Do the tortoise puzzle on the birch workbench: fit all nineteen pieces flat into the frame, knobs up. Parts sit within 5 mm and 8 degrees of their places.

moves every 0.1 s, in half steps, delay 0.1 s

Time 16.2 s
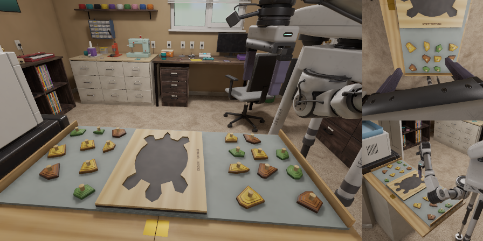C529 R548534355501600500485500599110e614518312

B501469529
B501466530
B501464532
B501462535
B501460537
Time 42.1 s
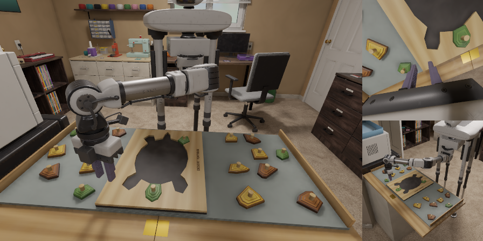C529 R443594338501600501594499467029e512539392

R427516504498490501500
R454518503498494501500
R475514502500496500500
hold
R497502499
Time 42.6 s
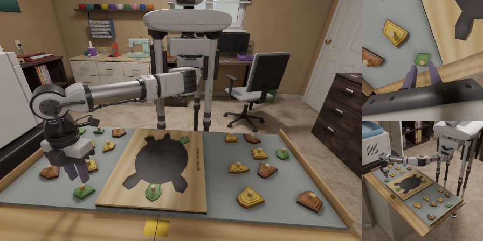C529 R429598339501600501597499474029e501542393

hold
hold
R502508499
R501518497
R502530496
R501534497
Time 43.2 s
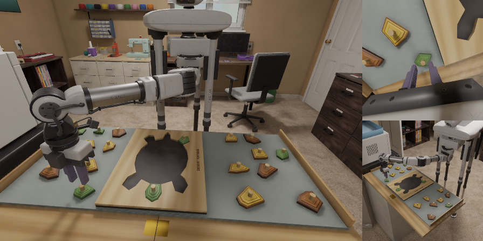C529 R429600339501600501597499474029e501543392

R502530499
R500520500
R500510500
hold
hold
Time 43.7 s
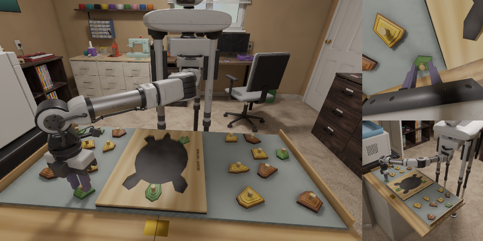C529 R429606338501600500597499474029e501546392

R500500500500500500471
hold
hold
hold
hold
hold
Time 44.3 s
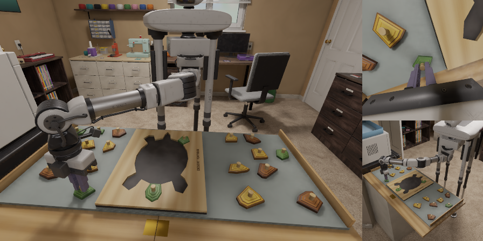C529 R429606338501600500597499474013e501546392

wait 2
R498490501
R499476503500502500500
R503454505500506500500
R509440514500512500500
R520442535500526500500
R534458557500544500500
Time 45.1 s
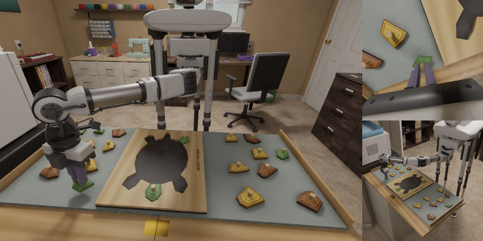C529 R430596341501600500595499468013e505540393

R549478580500564500500
R560492599502580499500
R566500612503588501500
R568500615503592501500
R569502617502594499500e597510519
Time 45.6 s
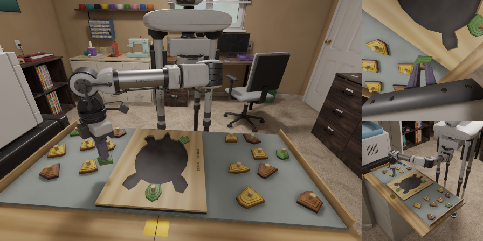C529 R444592364500600500557500418013e532536395

R568502618502594499500
R567502616502594499500
R567502614502590499500
R560502602502580499500
R549502585503568501500
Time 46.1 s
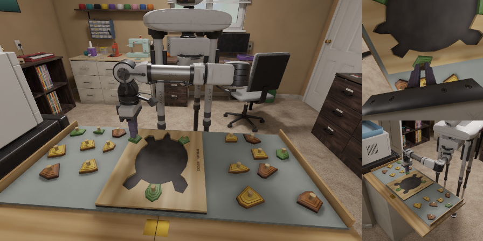C529 R461592393500600500480500402013e553539402

R535508558503548501500
R521516537502530499500
R511528517502514499500
R503536505
R500534500
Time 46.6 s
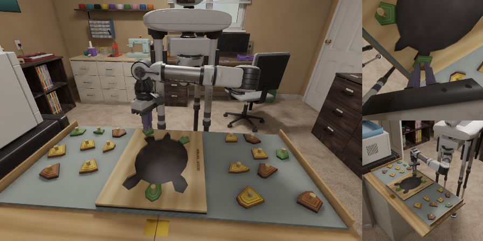C529 R468596404500600501451501413013e558543404

R497524499
R500512500
hold
hold
hold
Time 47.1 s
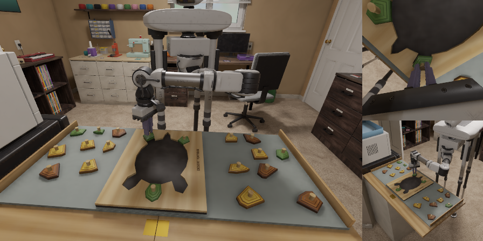C529 R468600404500600501451501413013e558545404

R500500500
R503502501
R503506501
R500506500
R500506500
R500508500
R500508500
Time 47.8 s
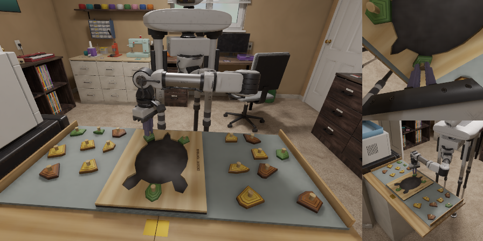C529 R468601404500600501451501413013e559546404

R500508500
R500506500
R500506500
R500504500498500501516
hold
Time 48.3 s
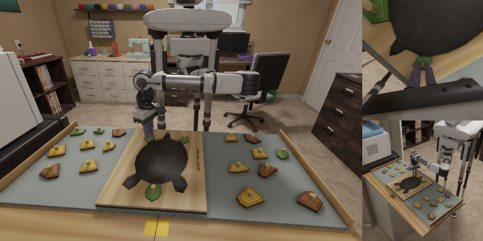C529 R468603404500600501451501413013e559546404

R500502500500500500500
hold
R500500500
hold
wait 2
R500490500
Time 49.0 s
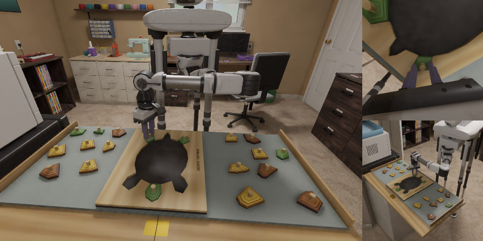C529 R468604404500600501451501413029e559546404

R498476501
R494460502
R486454504
R468462509
R448478514
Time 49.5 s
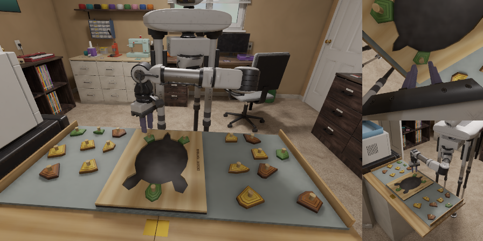C529 R465595405500600501451500413029e555542403

R423492520500498500500
R406498527e403490462
R395500529500498500500e388492465
R391500529500498500500e385492471
R391500529500496500500
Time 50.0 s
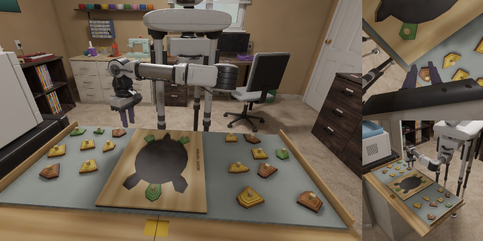C529 R442594411501600501452501412029e530538394

R390500532
R393502530501498502500
R397502528499498503500
R414508521
R434514518498498501500
